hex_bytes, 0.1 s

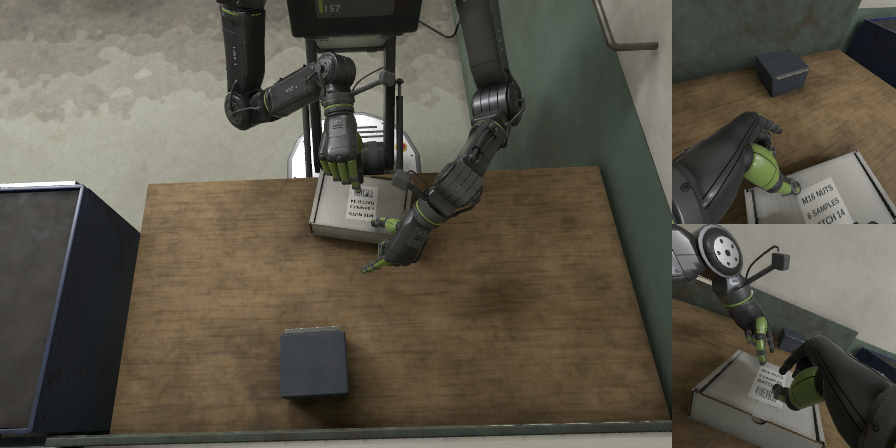R 14 824 442, 24 84 -49, -17 -46 -87, 7, tips 15 31 124, 16 62 125, 6 43 74, -10 40 66, -21 39 59. L 37 858 321, -57 77 28, 19 -22 96, 54, tips 9 -2 125, 15 -100 126, 7 -43 75, -10 -40 66, -22 -39 60. Base. Camera 1774, -3 92 39, 100 4 0

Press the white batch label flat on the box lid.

80A8287C0800800800ED580080080080080080080080080080080080080080080082B80B7C580080080077E80F81C800800800800800800800800800800800800800800800800
